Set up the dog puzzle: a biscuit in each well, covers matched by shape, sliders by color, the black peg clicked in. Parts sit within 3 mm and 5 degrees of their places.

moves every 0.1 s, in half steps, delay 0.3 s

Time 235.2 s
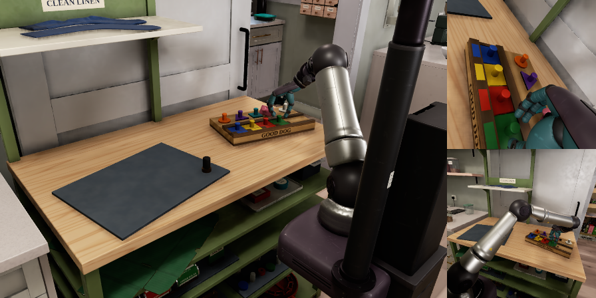C527 R562636602496600499404496526031t515524624i523570625m506570625r491540566l479539559e578563514

R406494377502494499500
R403498374500494500500
R402498372499494498500
R402498372499494498500
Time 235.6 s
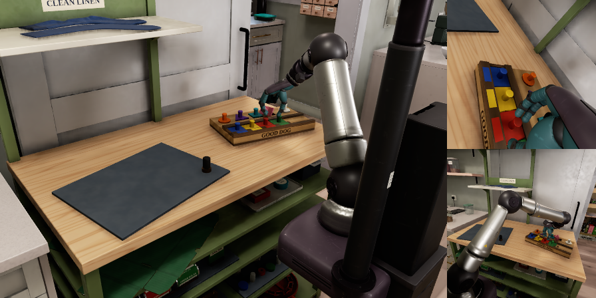C527 R553631591496600500403496525033t515523624i523571625m506570625r491540566l479539559e573554504

R402498372499494498500
R403498374500494500500
R405498374500494500500
R405498374500492500500
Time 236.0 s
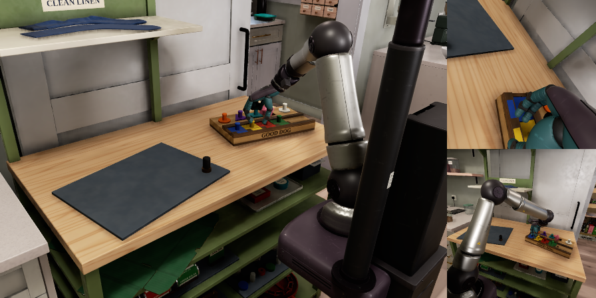C527 R535631569497600500402497522033t515523624i523571625m506570625r491540566l479539559e570545488

R403498374
R403500374500494500500
R403500374500494500500
R405500376500494500500
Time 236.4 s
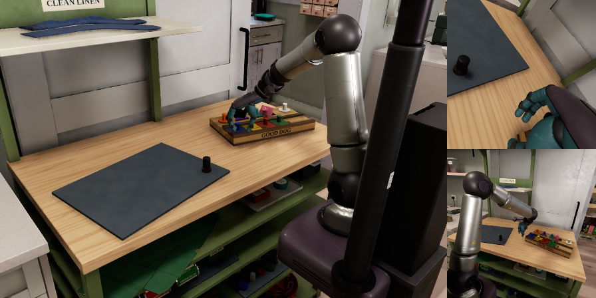C527 R520630549497600500402497518033t515523624i523571625m506570625r491540566l479539559e570539474

R411504382500494500500
R419508394500494500500
R439516420
R460524447
